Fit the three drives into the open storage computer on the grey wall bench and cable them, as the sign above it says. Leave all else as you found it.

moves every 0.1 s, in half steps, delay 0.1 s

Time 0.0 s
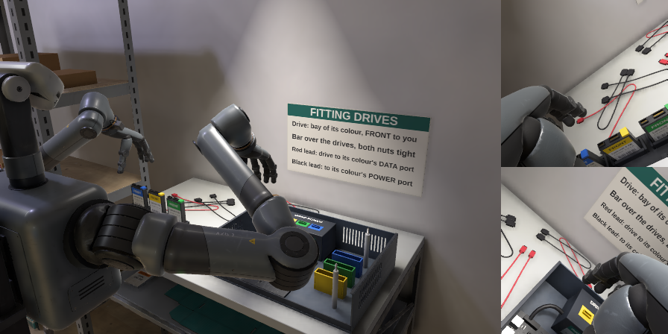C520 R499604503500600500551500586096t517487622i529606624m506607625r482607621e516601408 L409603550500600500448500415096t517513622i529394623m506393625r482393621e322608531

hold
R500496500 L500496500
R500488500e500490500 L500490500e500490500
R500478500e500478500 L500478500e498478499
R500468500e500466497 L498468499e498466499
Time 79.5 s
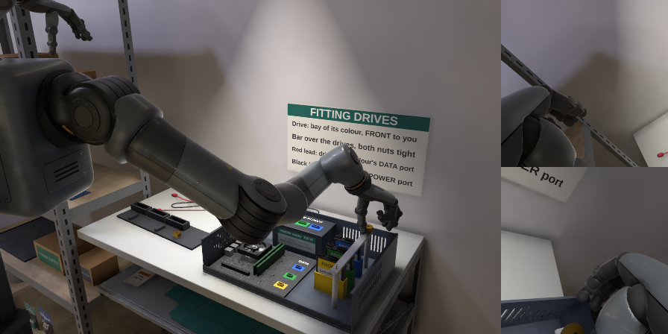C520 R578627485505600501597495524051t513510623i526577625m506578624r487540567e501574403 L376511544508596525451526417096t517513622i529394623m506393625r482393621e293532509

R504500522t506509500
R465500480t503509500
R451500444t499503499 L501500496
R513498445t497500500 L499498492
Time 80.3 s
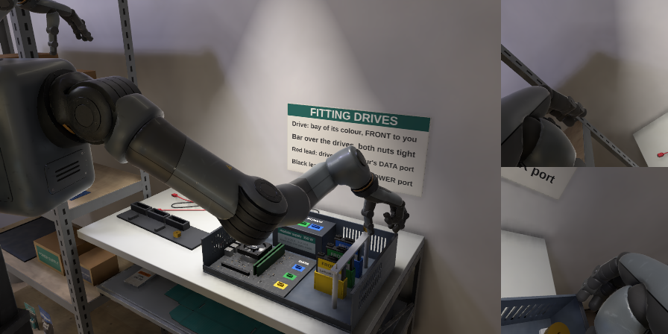C520 R581627481505600501597495524045t515516624i526577625m506578624r487540567e501574402 L377512544508597525451525416096t517513622i529394623m506393625r482393621e293532509

R479498524e502502510
R487498531t506500500
R497500537t507501500 L499502504
R509500542t508505500
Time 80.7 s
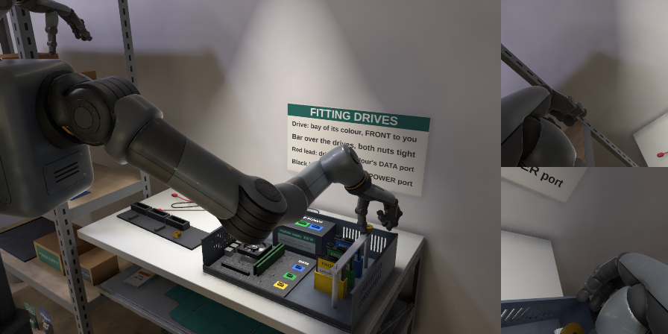C520 R578627484505600501597495524051t513510623i526577625m506578624r487540567e501574403 L376511544508596525451526417096t517513622i529394623m506393625r482393621e293533509

R505500525t507509500
R465500480t503509500
R451500444t498502500 L501498496
R511498444 L499496492
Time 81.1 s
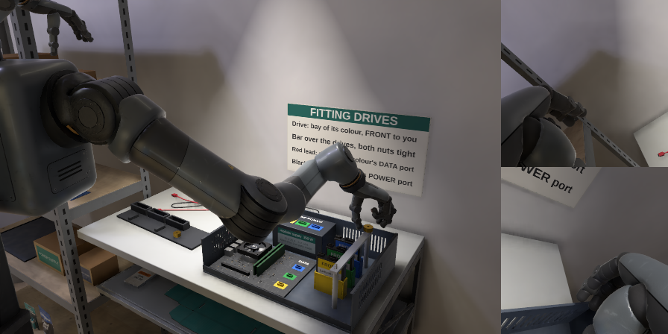C520 R574627486505600501597495524043t520517624i526577625m506578624r487540567e501575405 L377512545508597525451525416096t517513622i529394623m506393625r482393621e293533509

R564498468t497498500
R544500501
R497504519t499499500
R478502523
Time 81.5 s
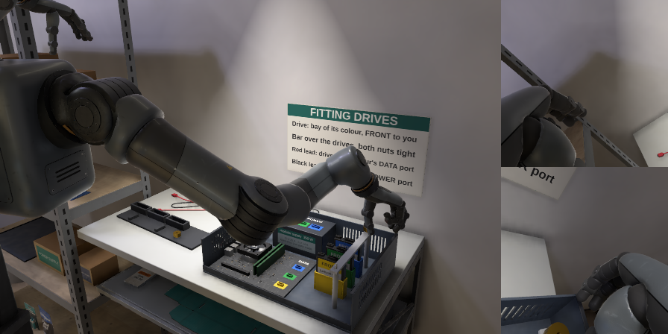C520 R581627481505600501597495524045t515516623i526577625m506578624r487540567e501574401 L377512544508597525451525416096t517513622i529394623m506393625r482393621e293532509

R478500526
R487498531t506500500e504500520 L493500499
R497498537
R509500539t508505500
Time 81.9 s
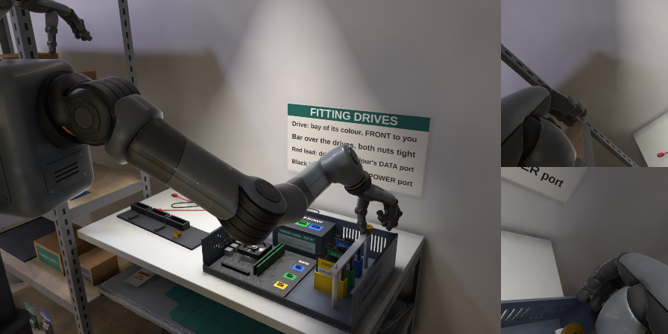C520 R578627484505600501597495524051t513510623i526577625m506578624r487540567e501574403 L376511544508596525451526417096t517513622i529394623m506393625r482393621e293533509

R503500524t507510500
R466500481t504510500
R451500444t499503500 L501498496
R511498444t497499500 L499496492
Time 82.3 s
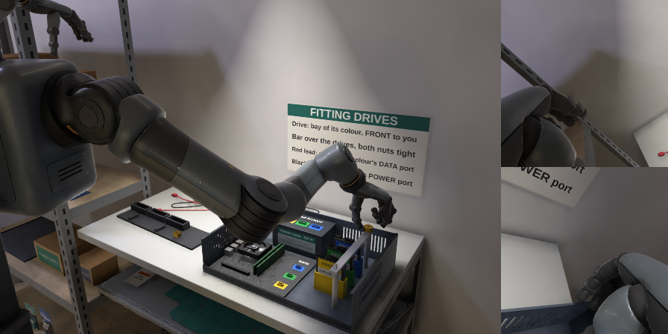C520 R574627486505600501597495524043t521518623i526577625m506578624r487540567e501575405 L377512545508597525451525416096t517513622i529394623m506393625r482393621e293533509

R565498471
R543500503t498498500
R497506519
R479502524
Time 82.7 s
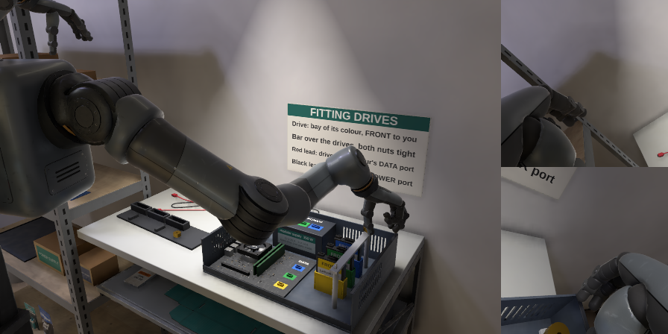C520 R581627481505600501597495524045t515516623i526577625m506578624r487540567e501573401 L377512544508597525451525416096t517513622i529394623m506393625r482393621e293532509

R478498526
R487498531t506500501 L494500500
R498500536t507502501
R509500539t508506501 L500502506
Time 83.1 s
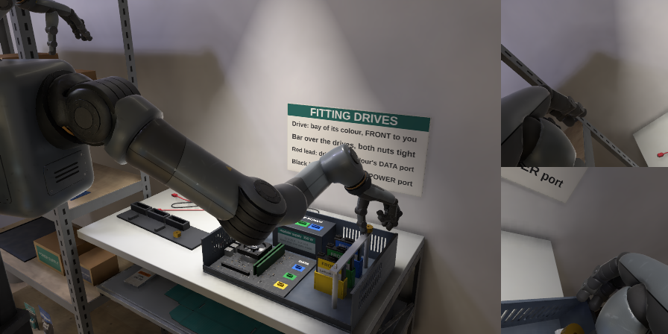C520 R578627485505600501597495524051t513509623i526577625m506578624r487540567e501575403 L376511544508596525451526417096t517513622i529394623m506393625r482393621e293533509

R503500524t506510500e506494518
R465500480t503510500 L503500500
R438500446t499502500 L503498497
R454498455t497499500
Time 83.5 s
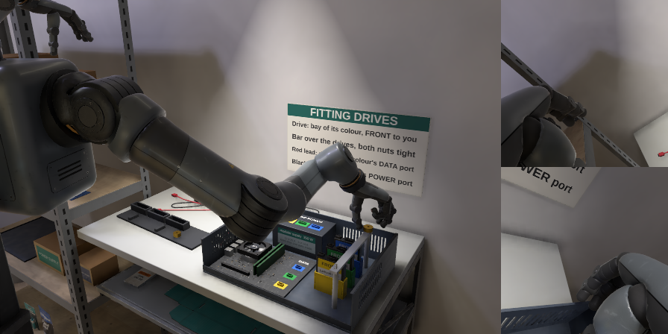C520 R574627486505600501597495524043t520518624i526577625m506578624r487540567e501574404 L377512545508597525451525416096t517513622i529394623m506393625r482393621e293532509

R483496483 L498498496
hold
R500504506
R514502502
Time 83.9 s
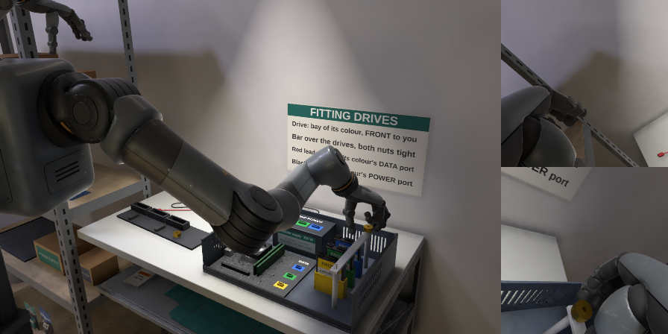C520 R570627482505600501597495524044t517516624i526578625m506578624r487540567e499575397 L377512544508597525451525416096t517513622i529394623m506393625r482393621e293532509

R556498490
R578496486
R544500498
R498502514
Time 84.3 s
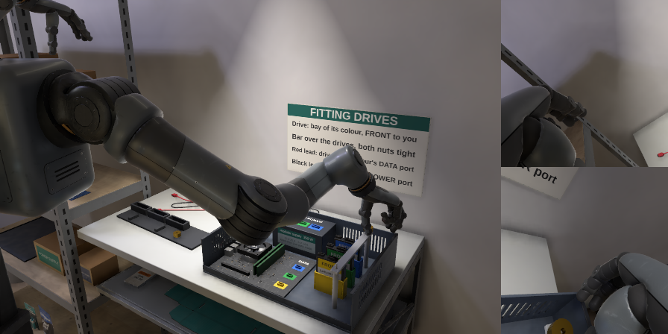C520 R581626480505600501597495524045t516515624i526577625m506578624r487540567e501573401 L377511544508597525451526416096t517513622i529394623m506393625r482393621e293532509

R478500523 L497502503
R479500527
R487500531t506501500 L496500502
R497500534
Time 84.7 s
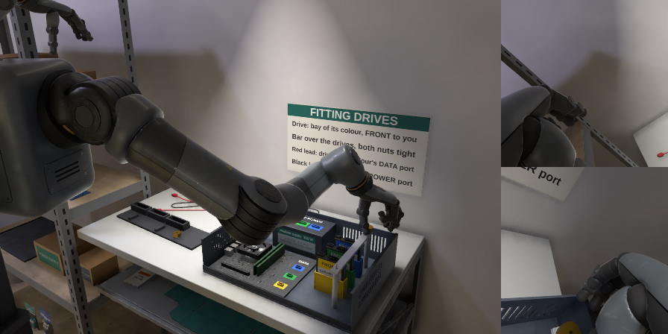C520 R579627483505600501597495524048t511512623i526577625m506578624r487540567e501574402 L377511544508596525451526417096t517513622i529394623m506393625r482393621e293532509

R509500539t508506500 L502502504
R504500522t506510500
R465500480t503510499e494500458
R451500444t499502500 L503498497
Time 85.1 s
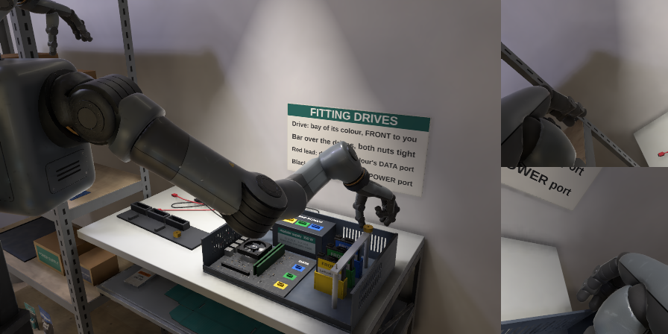C520 R578627489505600501597495524044t520517624i526577625m506578624r487540567e501575408 L376512545508597525451525416096t517513622i529394623m506393625r482393621e293532509

R513498445t497499500
R566496470t497497500
R544500501t498498500
R499504520
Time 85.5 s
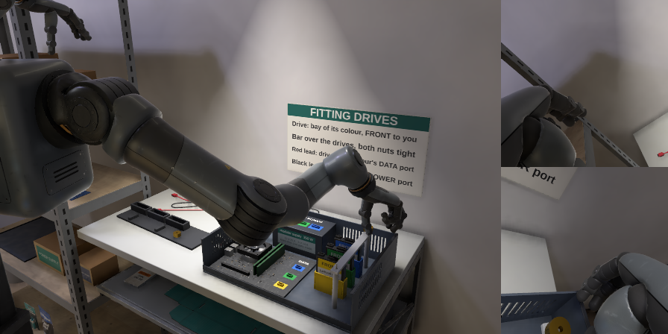C520 R581626480505600502597495524044t517517623i526577625m506578624r487540567e501573400 L376511544508596525451526416096t517513622i529394623m506393625r482393621e293532509

R479500524
R478498526
R485498529t506500501 L494500498
R497500534t507502501
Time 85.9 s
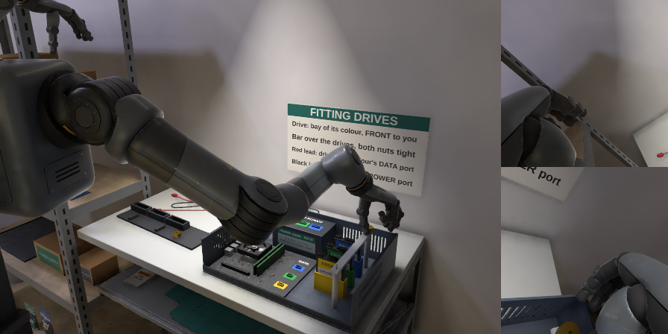C520 R579627483505600501597495524048t512513623i526577625m506578624r487540567e501574402 L377511544508596525451526417096t517513622i529394623m506393625r482393621e293532510

R509500539t508505501
R505500525t507509500 L503502505
R466502481t504510500
R451502444t499503499e486500424
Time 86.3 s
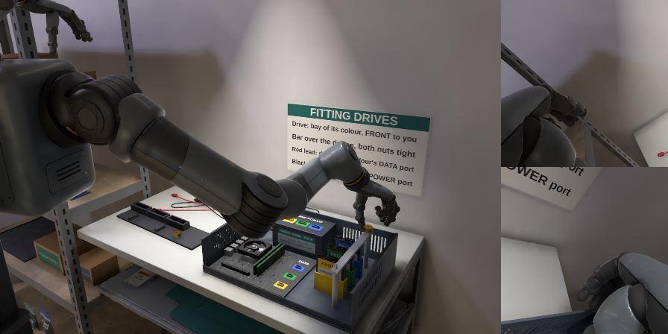C520 R578627489505600501597495524045t520516624i526577625m506578624r487540567e501574408 L376512545508597525451525416096t517513622i529394623m506393625r482393621e293533509

R510498445t497500500e501486459 L498496493
R565496471t497498500
R544500501 L505502504
R500504518t499499500
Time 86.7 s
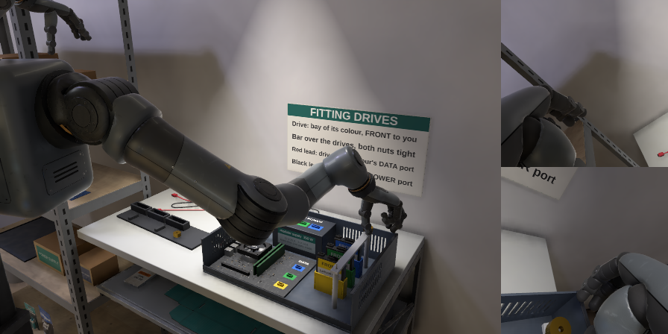C520 R581626480505600502597495524044t517516624i526577625m506578624r487540567e501573400 L376511544508596525451526416096t517513622i529394623m506393625r482393621e293532509

R479500524
R478498526 L494498498
R484500531t506500500 L493498499
R496500536t508502500
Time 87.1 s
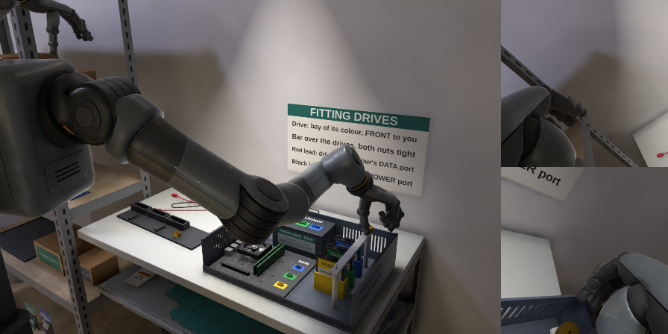C520 R579627483505600501597495524048t511513623i526577625m506578624r487540567e501573402 L377511544508596525451526417096t517513622i529394623m506393625r482393621e293532510

R507500541t509505500
R505500525t507509500
R467502480t503509500 L504502501
R452500443t498502500
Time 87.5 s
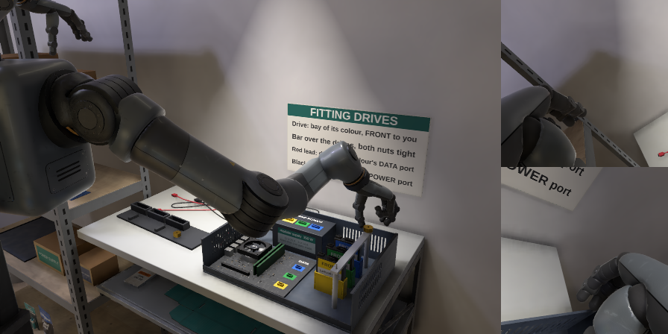C520 R578627490505600501597495524045t520516623i526577625m506578624r487540567e502574408 L376512545508597525451525416096t517513622i529394623m506393625r482393621e293532509

R510496445t497499500 L499496492
R563496470t497498500
R543502500 L503502505
R497506519
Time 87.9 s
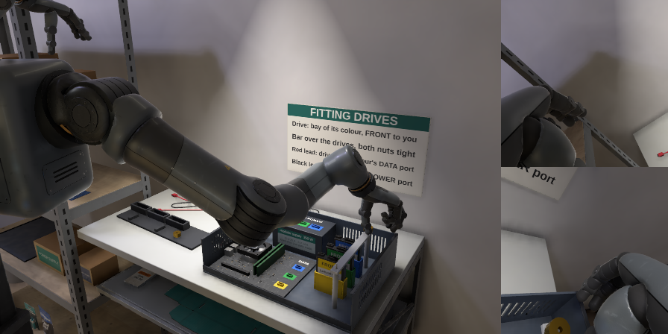C520 R581626480505600502597495524044t517516623i526577625m506578624r487540567e501573400 L376511543508596525451526416096t517513622i529394623m506393625r482393621e293532509

R479500524e500500506
R479498524 L494498498
R487498531t506500501
R497500537 L497502503
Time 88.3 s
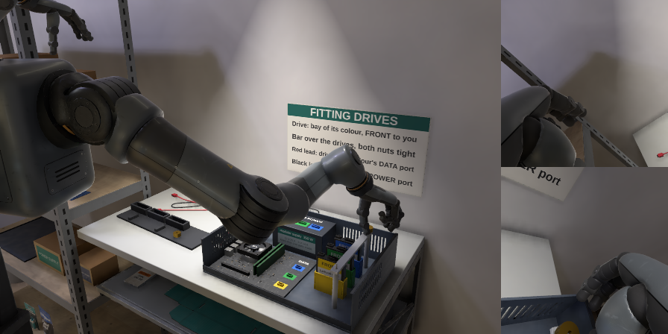C520 R579627483505600501597495524047t512513623i526577625m506578624r487540567e501573402 L377511544508596525451526417096t517513622i529394623m506393625r482393621e293532510

R507500541t508505500
R503500524t507510500
R466500481t504510500
R451502444t499503500 L503498497
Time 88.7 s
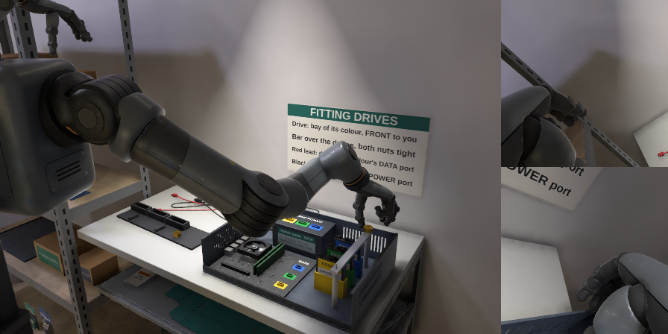C520 R578627490505600501597495524045t520516624i526577625m506578624r487540567e502574408 L376512545508597525451525416096t517513622i529394623m506393625r482393621e293533509

R511498444t497499500
R566496470
R544500501
R497506519t499499500
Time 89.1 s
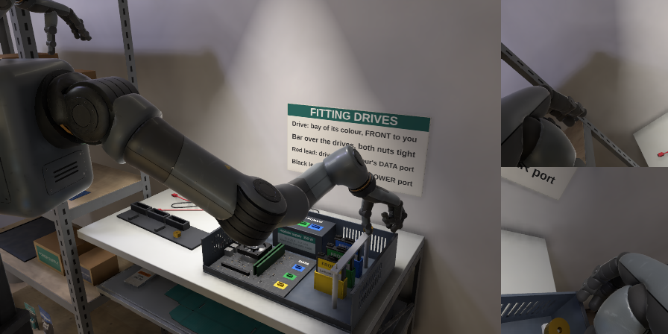C520 R581627480505600501597495524045t517516624i526577625m506578624r487540567e501573401 L377512544508597525451526416096t517513622i529394623m506393625r482393621e293532509

R478502523
R478498526
R487498531t505500500 L496500499
R497500537t507502500e506498526
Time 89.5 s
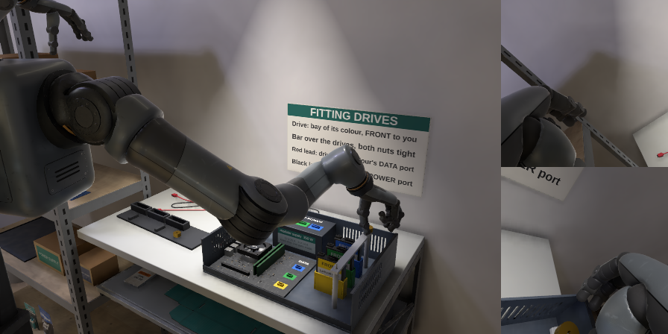C520 R579627483505600501597495524048t512513623i526577625m506578624r487540567e501574402 L377511544508596525451526417096t517513622i529394623m506393625r482393621e293532510

R507500541t508505500 L500502506
R508498531t508509500
R479500503t504510500
R455502479t499503500 L503500497
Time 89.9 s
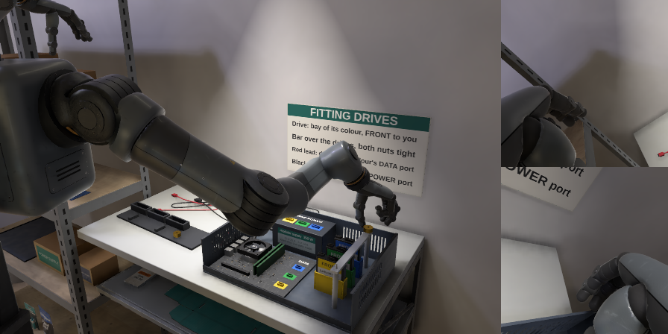C520 R579627490505600501597495524045t520516623i526577625m506578624r487540567e502574408 L376512545508597525451525416096t517513622i529394623m506393625r482393621e293532509

R467498477t497500500 L500498494
L500498497
hold
Rt499499500
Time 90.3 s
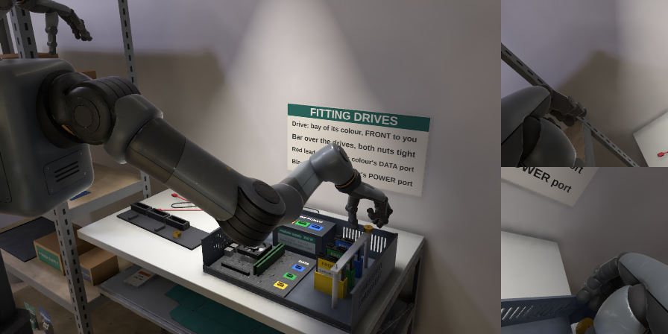C520 R573626486505600502597495524044t518517623i526577625m506578624r487540567e500575402 L376512544508597525451526416096t517513622i529394623m506393625r482393621e293532509

R500502503
L497498497
R497500500
hold
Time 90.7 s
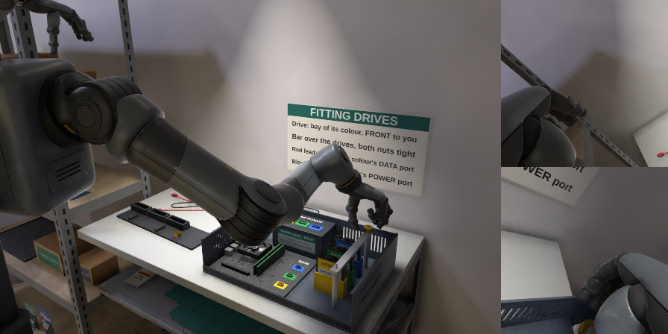C520 R573627487505600501597495524044t517516623i526577625m506578624r487540567e500575403 L377512544508597525451525416096t517513622i529394623m506393625r482393621e293532509

hold
R500500503
hold
Rt500499500i500501500m500501500 L498500499
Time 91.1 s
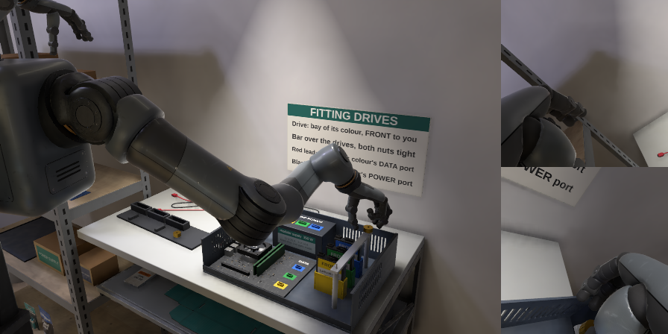C520 R573627487505600501597495524044t517516623i526577625m506578624r487540567e500575403 L377512544508597525451525416096t517513622i529394623m506393625r482393621e293532509

R487482502500498500500t500498500i500502500m500502500
R472460508500496500500
R446462517500494500500
R418484524499492502500t500499500
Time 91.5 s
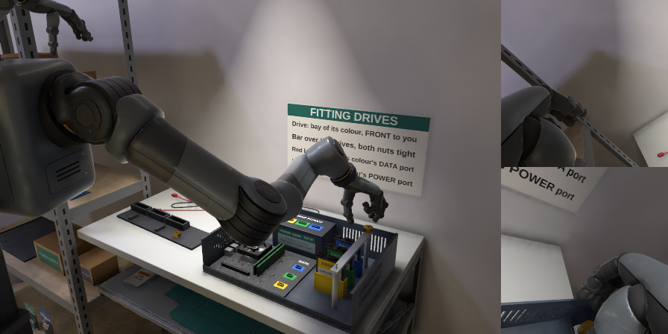C520 R569622489505600502597495526047t517515623i526579625m506579624r487540567e500574401 L377512544508597525451525416096t517513622i529394623m506393625r482393621e293532509

R401500528499490502500e489510488
R400502530499488502500
R400504530499488502500
R401504528499488502500
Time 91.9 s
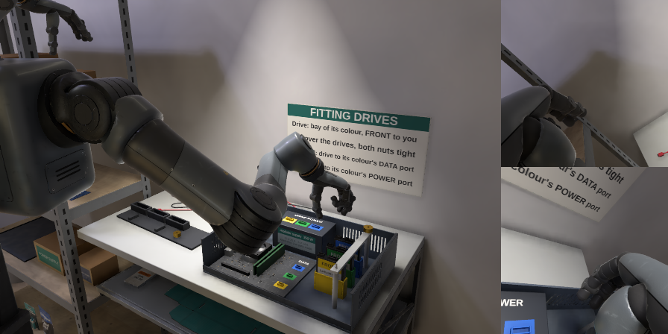C520 R548621495505600501594495533048t517514623i526579625m506579624r487540567e498576399 L377512544508597525451525416096t517513622i529394623m506393625r482393621e293532509

R401504528499488502500
R400504530500488503500e491516511
R400502530500488503500e493514515
R400502530499488502500e489518519
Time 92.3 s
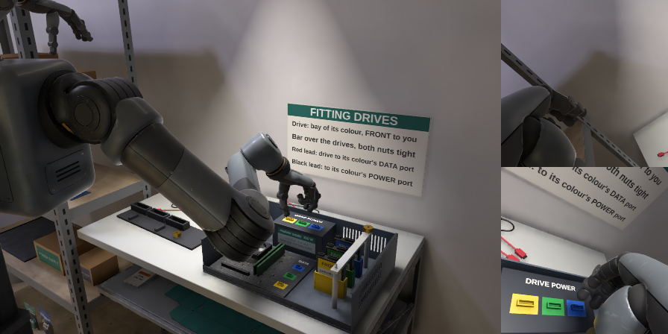C520 R527622501504600501591496541048t517514623i526579625m506579624r487540567e495580400 L377512544508597525451525416096t517513622i529394623m506393625r482393621e293532509

R400504530499488502500e485520527
R402504531499488502500e485522529
R400502530500488503500e483522532
R400502530500488503500e480522535
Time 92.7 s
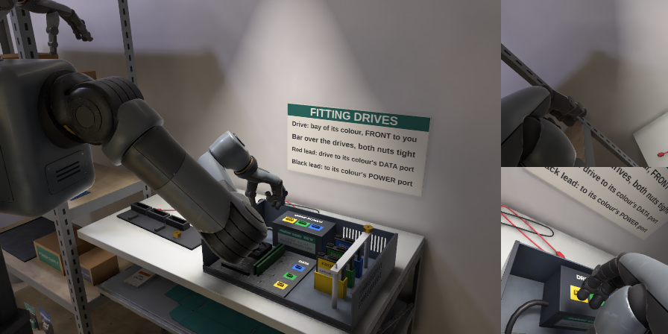C520 R505623508503600501587497549048t517514623i526579625m506579624r487540567e492584405 L377512544508597525451525416096t517513622i529394623m506393625r482393621e293532509

R400502530499488502500e479522540
R400504530499488502500e478522544
R400504530499488502500e474520546
R400504530499488502500e472520547
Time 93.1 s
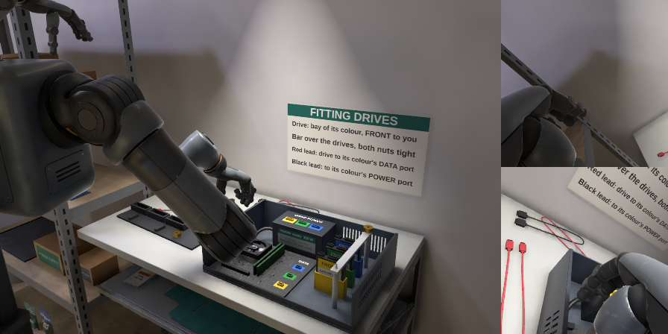C520 R484623515502600501582498557048t517514623i526579625m506579624r487540567e488589413 L377512544508597525451525416096t517513622i529394623m506393625r482393621e293533509

R400504530500490503500e468518549
R400506530500490503500e465518549
R404518528500488500500
R411538526500488500500
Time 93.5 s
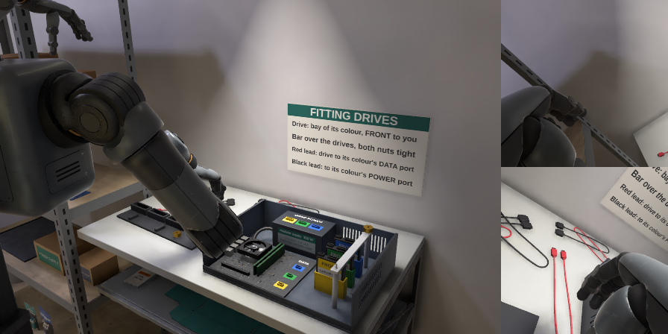C520 R462624522501600500578499563048t517514623i526579625m506579624r487540567e481593424 L377512544508597525451525416096t517513622i529394623m506393625r482393621e293532509

R422558523500490503500
R435570520500492503500
R450568515500494500500
R462554510500496500500e483504514
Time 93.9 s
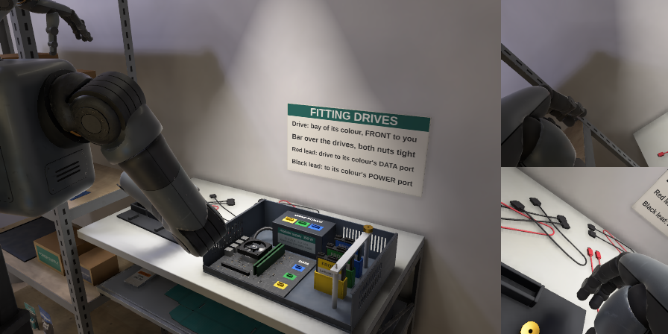C520 R446637527500600500573500568048t517514623i526579625m506579624r487540567e473597431 L377512544508597525451525416096t517513622i529394623m506393625r482393621e293532509

R478532507
R492512503
hold
hold
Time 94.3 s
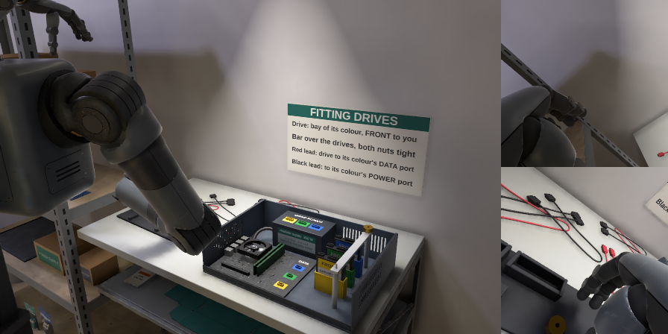C520 R442643528501600500572500569048t517514623i526579625m506579624r487540567e470597433 L377512544508597525451525416096t517513622i529394623m506393625r482393621e293532509

R501500498
hold
R501500498
hold
R501500498
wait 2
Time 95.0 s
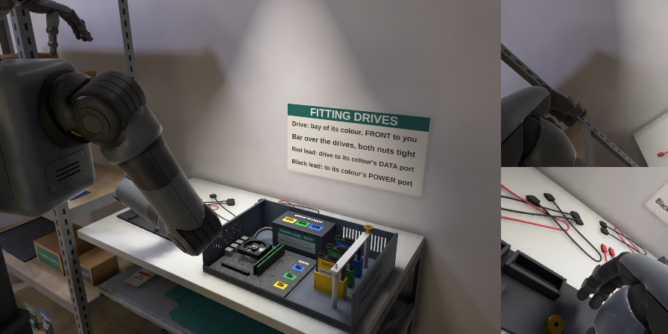C520 R443643528500600500572500569048t517514623i526579625m506579624r487540567e470597433 L377512544508597525451525416096t517513622i529394623m506393625r482393621e293532509

R497500503502514501500
R493500505502530501500
R492498506500536500500
R491498508500536500500
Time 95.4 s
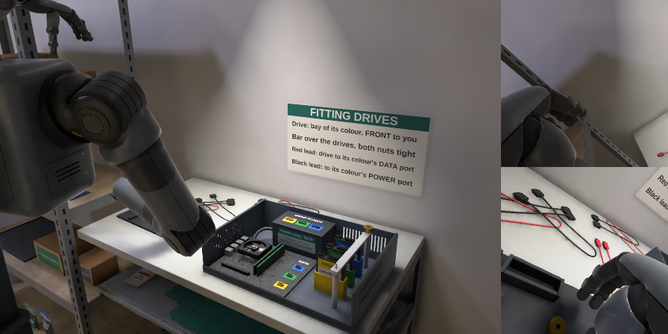C520 R442643528500600500581500558048t517514623i526579625m506579624r487540567e467598434 L377512544508597525451525416096t517513622i529394623m506393625r482393621e293532509

R491498508500538500500
R492498506500538500500
R495500503500534500500
R495500503500528500500
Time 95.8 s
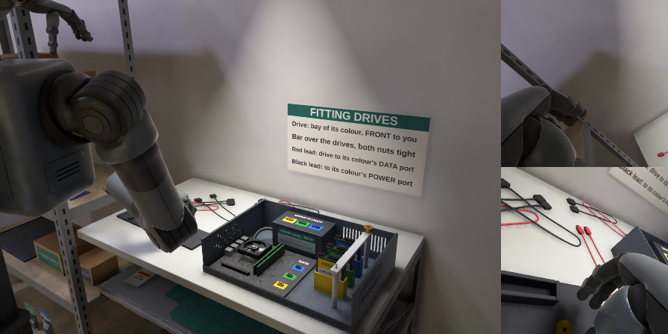C520 R440643530499600500594500533048t517514623i526579625m506579624r487540567e457599440 L377512544508597525451525416096t517513622i529394623m506393625r482393621e293532509

R497498503500518500500
R499498502
hold
hold
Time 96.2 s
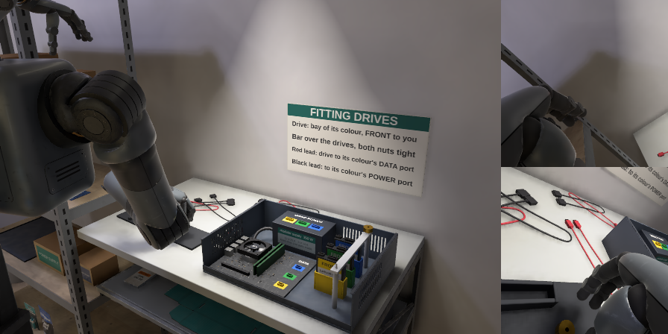C520 R439643530499600500597500523048t517514623i526579625m506579624r487540567e452599443 L376512544508597525451525416096t517513622i529394623m506393625r482393621e293532509

R500514500t500503500i500497500m500497500e506498502
R500530500t500505500i499495500m500495500
R500540500501500498500i499495500
R500542500t500504500i499494500m500495500
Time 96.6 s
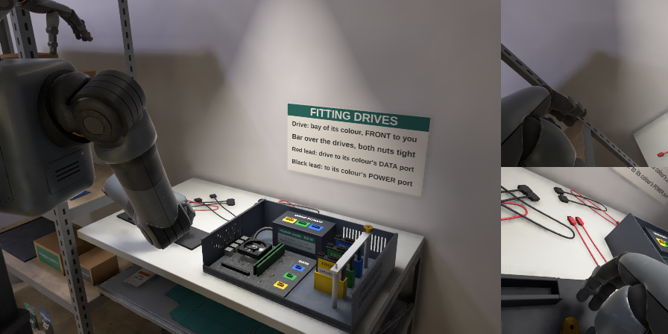C520 R440647530500600500597500523042t517517623i526576625m506576624r487540567e453599443 L377512544508597525451525416096t517513622i529394623m506393625r482393621e293532509

R500536500t500504500i499494500m500495500
R500526500500500500500i499494500m500495500
R500512500t500504500i499494499m500495500
Rt500504500i499494499m500495500
